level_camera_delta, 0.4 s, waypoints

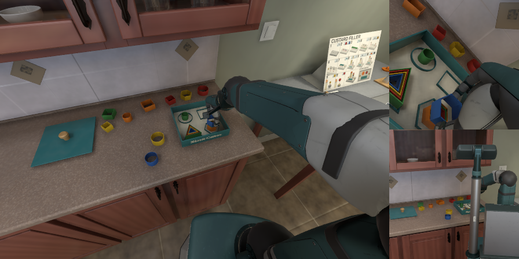R 72 448 439, 6 100 2, -32 0 95, 28, tips 15 16 124, 15 74 125, 7 44 71. Base. Head 6 50. Camera 1426, 0 76 65, 100 0 0

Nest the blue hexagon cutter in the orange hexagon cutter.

R500524500499500501497t500503500i500497501m500500500 B500500500
